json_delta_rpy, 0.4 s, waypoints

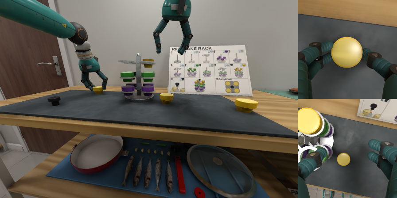R 600 -136 209, 36 0 -93, 0 -100 0, 69, tips 0 -44 145, 12 42 147, -12 43 147. L 736 201 46, 36 -6 -93, -18 -98 0, 45, tips 0 32 146, 12 -31 147, -12 -31 147. Camera 193 -10 142, 95 -10 -30, -11 -99 0

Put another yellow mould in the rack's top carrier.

{"right": {"position": {"x": -56.6, "y": -76.1, "z": -25.4}, "rotation": {"roll": 0.2, "pitch": 0.5, "yaw": 9.9}, "thumb": {"thumb_x": 0.0, "thumb_y": -0.3, "thumb_z": 0.0}, "index": {"index_x": 0.0, "index_y": 0.4, "index_z": 0.0}, "middle": {"middle_x": 0.0, "middle_y": 0.4, "middle_z": 0.0}}, "left": {"position": {"x": -2.5, "y": -3.4, "z": 17.5}, "grip": 0.23, "thumb": {"thumb_x": 0.0, "thumb_y": -9.3, "thumb_z": -2.7}, "index": {"index_x": 0.0, "index_y": 8.1, "index_z": -2.1}, "middle": {"middle_x": 0.0, "middle_y": 8.1, "middle_z": -2.1}}}
